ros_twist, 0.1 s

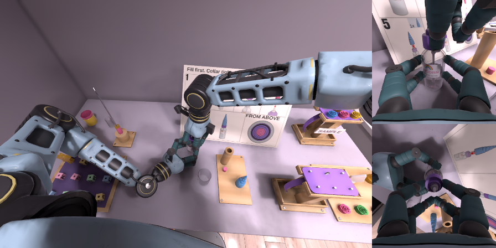R 402 68 107, 1 0 -100, 94 -35 1, 24, tips 18 -20 130, 19 20 130, -19 5 126, -19 -5 126. L 406 85 47, 88 -45 -15, -45 -89 0, 33, tips 19 24 131, 19 -25 131, -19 -26 131, -19 25 130. Base. Head 17 52. Camera 125 24 559, 59 18 -79, 29 -96 0

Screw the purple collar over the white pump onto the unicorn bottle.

right_twist: {linear: {x: 0.000, y: 0.000, z: 0.000}, angular: {x: 0.00, y: 0.00, z: 0.00}}
right_gripper: {position: 0.011}
right_thumb: {thumb_x: -0.005, thumb_y: -0.111, thumb_z: 0.045}
right_index: {index_x: 0.000, index_y: 0.175, index_z: 0.095}
right_middle: {middle_x: 0.000, middle_y: 0.110, middle_z: 0.070}
right_ring: {ring_x: 0.000, ring_y: -0.110, ring_z: 0.070}
left_twist: {linear: {x: 0.000, y: 0.000, z: 0.000}, angular: {x: 0.00, y: 0.00, z: 0.00}}
left_gripper: {position: 0.018}
left_thumb: {thumb_x: 0.000, thumb_y: 0.000, thumb_z: 0.000}
left_index: {index_x: 0.000, index_y: 0.000, index_z: 0.000}
left_middle: {middle_x: 0.000, middle_y: 0.000, middle_z: 0.000}
left_ring: {ring_x: 0.000, ring_y: 0.000, ring_z: 0.000}
cmd_vel: {linear: {x: 0.000, y: 0.000}, angular: {z: 0.00}}
head: {pan: 0.00, tilt: 0.00}
